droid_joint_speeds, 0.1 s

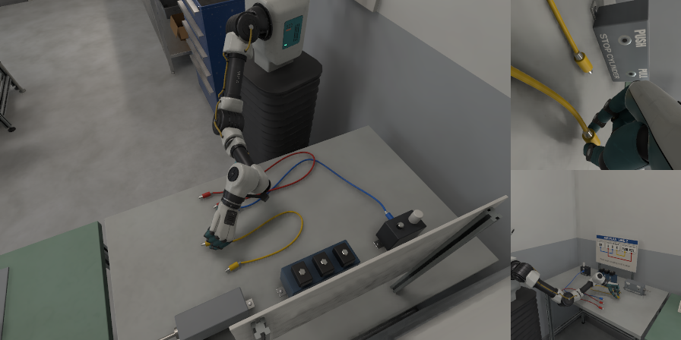R joints 31 34 69 -15 -69 7, 505 -638 890, -27 -59 -76, 89 -46 4, 2, tips 12 35 124, 17 60 126, 7 45 63, -10 43 56, -22 42 51. Torso joints 317. Base. Camera 878 -712 1700, -51 33 -80, 57 82 -3

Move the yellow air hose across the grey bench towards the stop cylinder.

[0.02, 0.28, -0.35, 0.40, 0.47, -0.19, 1.00, 0.000, 0.000, 0.000, 0.000, 0.000, 0.000, 0.000, 0.000, 0.000, 0.000, 0.000, 0.000, 0.000, 0.000, 0.000, 0.000, 0.000, 0.000, 0.00]
